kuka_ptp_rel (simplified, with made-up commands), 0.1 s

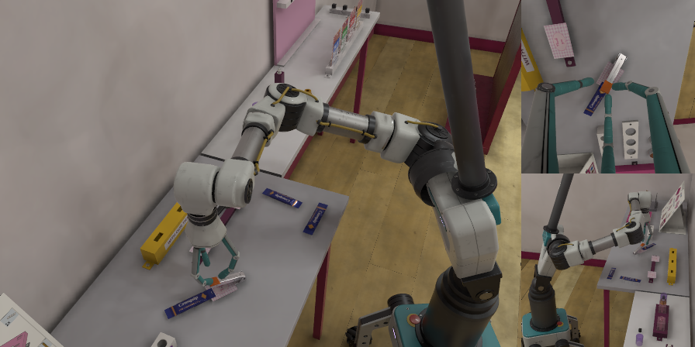R joints 128 11 -87 86 107 -98 -41, 675 71 70, 0 -1 -100, -46 89 0, 33, tips 0 -38 199, 13 8 200, -13 8 200. Torso joints 110. Base. Camera 550 690 947, 1 -74 -68, -100 3 -4

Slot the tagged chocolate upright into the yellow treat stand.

PTP_REL {A1 -0.05, A2 -0.20, A3 -0.03, A4 -0.30, A5 -0.07, A6 0.01, A7 -0.11}
GRIP(34.1)
